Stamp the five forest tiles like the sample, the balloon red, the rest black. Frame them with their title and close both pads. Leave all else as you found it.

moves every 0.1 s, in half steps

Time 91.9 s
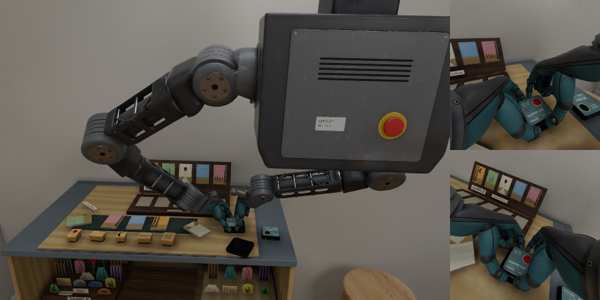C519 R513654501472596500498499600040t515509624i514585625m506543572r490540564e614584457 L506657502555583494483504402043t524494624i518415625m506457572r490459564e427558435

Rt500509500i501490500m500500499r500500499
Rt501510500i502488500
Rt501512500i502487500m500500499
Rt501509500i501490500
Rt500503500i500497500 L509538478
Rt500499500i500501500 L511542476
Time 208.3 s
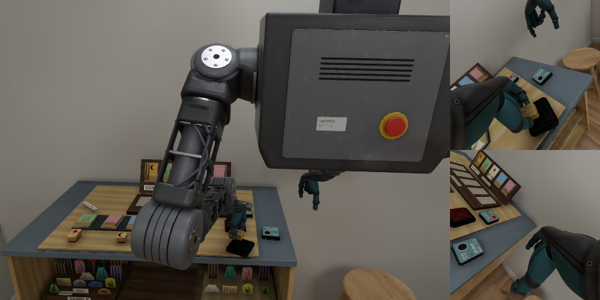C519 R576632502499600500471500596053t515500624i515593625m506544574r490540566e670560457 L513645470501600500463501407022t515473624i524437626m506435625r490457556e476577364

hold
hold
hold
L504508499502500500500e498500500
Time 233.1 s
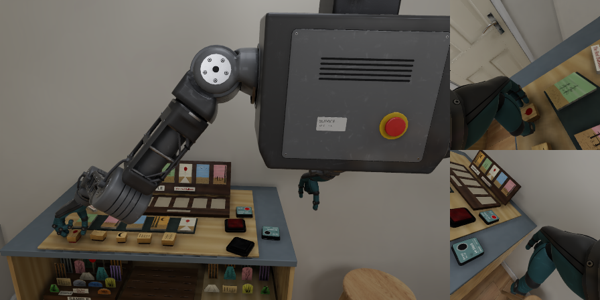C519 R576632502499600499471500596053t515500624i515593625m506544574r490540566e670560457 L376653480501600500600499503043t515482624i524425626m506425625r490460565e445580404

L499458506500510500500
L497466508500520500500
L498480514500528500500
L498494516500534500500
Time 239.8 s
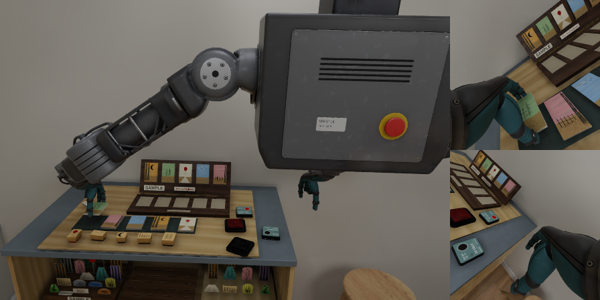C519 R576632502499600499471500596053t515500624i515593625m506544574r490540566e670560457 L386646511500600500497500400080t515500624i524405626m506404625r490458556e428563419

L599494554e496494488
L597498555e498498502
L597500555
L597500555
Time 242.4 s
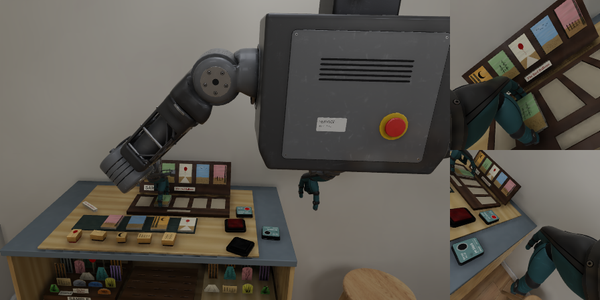C519 R576632502499600499471500596053t515500624i515593625m506544574r490540566e670560457 L439653541500600501497501400080t515500624i524405626m506404625r490458556e440575432

hold
hold
L500500500500502500500
L500500502
hold
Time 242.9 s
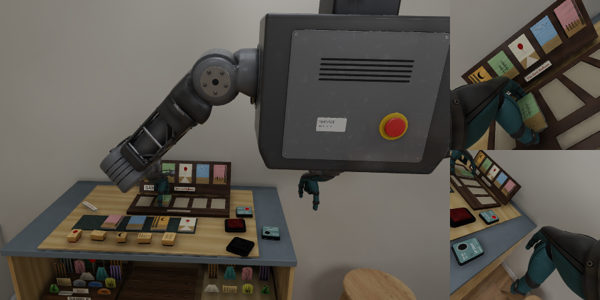C519 R576632502499600499471500596053t515500624i515593625m506544574r490540566e670560457 L439654541500600501496501400080t515500624i524405626m506404625r490458556e440575432

hold
hold
hold
hold
L500500498
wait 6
Lt500495500i500502500m500502500
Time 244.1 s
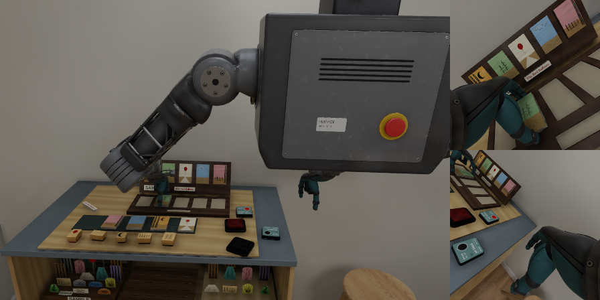C519 R576632502499600499471500596053t515500624i515593625m506544574r490540566e670560457 L439654541500600501496501400080t515500624i524405626m506404625r490458556e440575432

Lt500499500i500501500m500501500
Lt500502500i500498500m500498500
Lt500504500i500496500m500496500
Lt500507500i500494500m500494500r500501502
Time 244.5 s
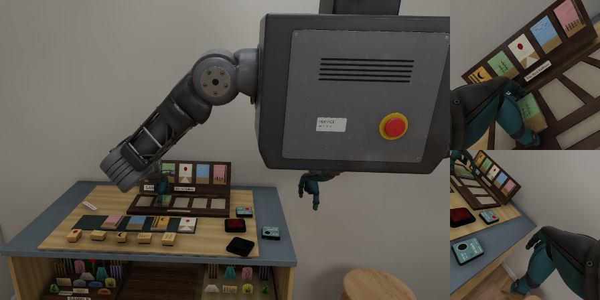C519 R576632502499600499471500596053t515500624i515593625m506544574r490540566e670560457 L439654541500600501496501400085t515502624i524402625m506402625r490458556e440575432

Lt500505500i500497500r500501505
Lm500499500r500501505
Lr500501506
Lr500501505
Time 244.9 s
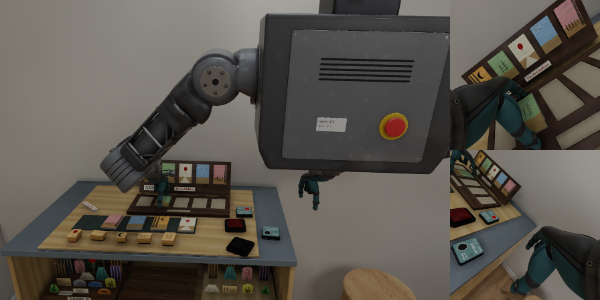C519 R576632502499600499471500596053t515500624i515593625m506544574r490540566e670560457 L439654541500600501496501400093t515507624i524399625m506399625r490459562e440575432

L500498500r500501504
L500492500
L500484498
L491474491
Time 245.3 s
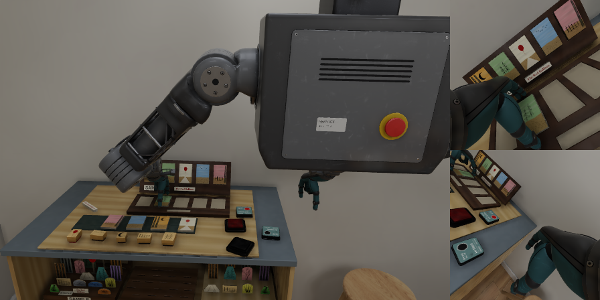C519 R576632502499600499471500596053t515500624i515593625m506544574r490540566e670560457 L439652541500600501496501400093t515507624i524399625m506399625r490460565e439575431

L475466477
L454468460
L437482442500502500500
L428496434
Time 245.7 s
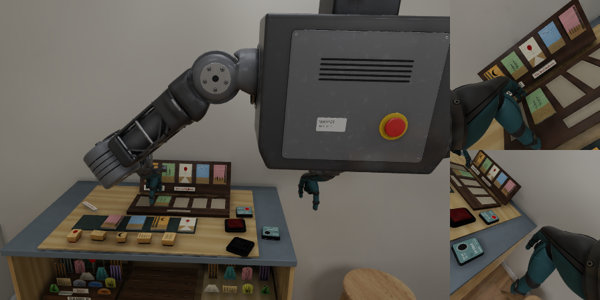C519 R576632502499600499471500596053t515500624i515593625m506544574r490540566e670560457 L431646534500600501496501400093t515507624i524399625m506399625r490460566e432569424

L423504430
L423506430500502500500
L423506430
L424506432500502500500
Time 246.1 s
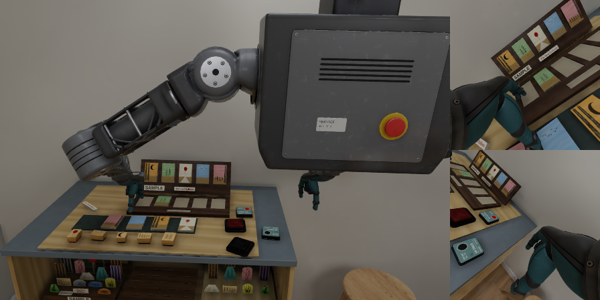C519 R576632502499600499471500596053t515500624i515593625m506544574r490540566e670560457 L415647519500600501495501400093t515507624i524399625m506399625r490460566e426560415

L426508434
L435508441
L446506451500502500500
L463504465
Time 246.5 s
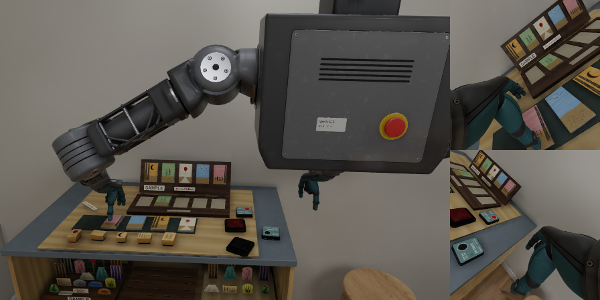C519 R576632502499600499471500596053t515500624i515593625m506544574r490540566e670560457 L401649507500600501494501400093t515507624i524399625m506399625r490460566e425558409

L477502479
L488502488
L493500495
hold
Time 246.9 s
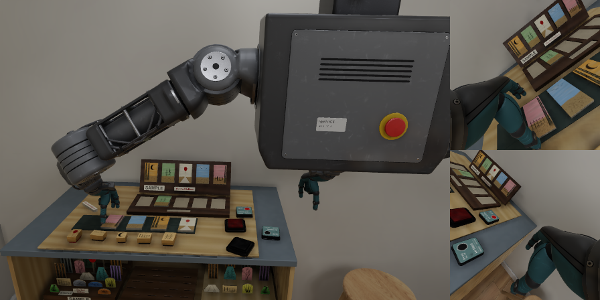C519 R576632502499600499471500596053t515500624i515593625m506544574r490540566e670560457 L398649504500600501493501400093t515507624i524399625m506399625r490460566e426559407

L500500500
hold
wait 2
L506506499t500499500i500501500m500501500
L512516500
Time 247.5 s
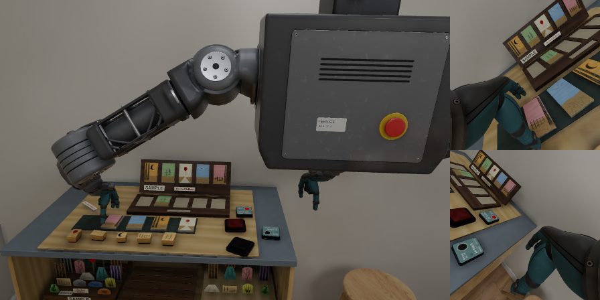C519 R576632502499600499471500596053t515500624i515593625m506544574r490540566e670560457 L398649504500600501493501400092t515507624i524400625m506399625r490460566e426559407

L516528500498500498500m500501500
L512534500
L506530499
L502522498
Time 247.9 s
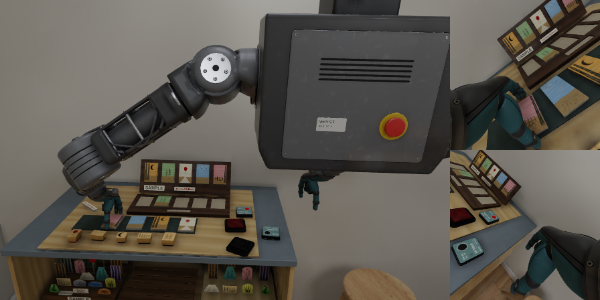C519 R576632502499600500471500596053t515500624i515593625m506544574r490540566e670560457 L400656504501600500493500400091t515506624i524400625m506400625r490460566e428563409

L500510500
hold
hold
Li499500500
Lt500494500i499505500m500505500
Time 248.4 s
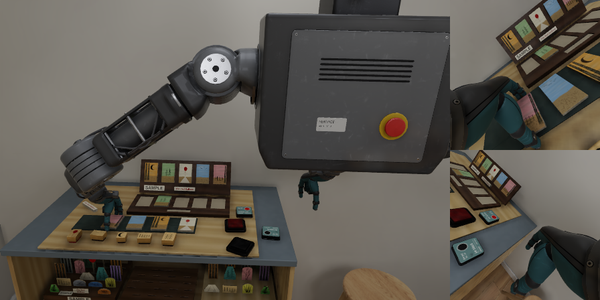C519 R576632502499600499471500596053t515500624i515593625m506544574r490540566e670560457 L400657504500600500493500400091t515506624i524400625m506400625r490460566e429564410

Li500505500
Lt500494500i500505500m500505500
Li500505500m500505500
Li500501500m500501500
